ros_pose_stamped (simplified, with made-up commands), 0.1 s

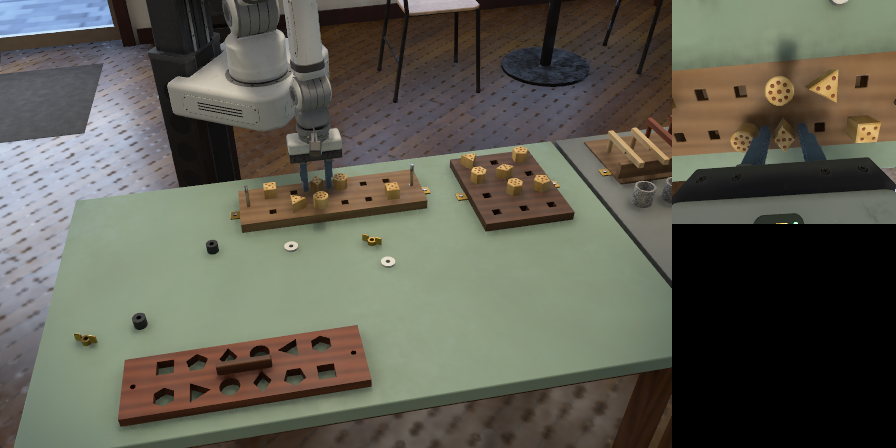R 318 -232 819, 0 0 -100, -84 -55 0, 40. Base. Camera 863 -1296 1642, -34 71 -62, 92 40 -4
pose: {position: {x: 0.3176, y: -0.2325, z: 0.8191}, orientation: {x: -0.880, y: 0.475, z: 0.003, w: 0.000}}
gripper: {position: 0.0397}
base: {forward: 0.0000, left: 0.0000, turn_left: 0.000}

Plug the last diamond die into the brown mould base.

pose: {position: {x: 0.3177, y: -0.2325, z: 0.8304}, orientation: {x: -0.881, y: 0.473, z: 0.003, w: 0.000}}
base: {forward: 0.0002, left: 0.0000, turn_left: 0.000}
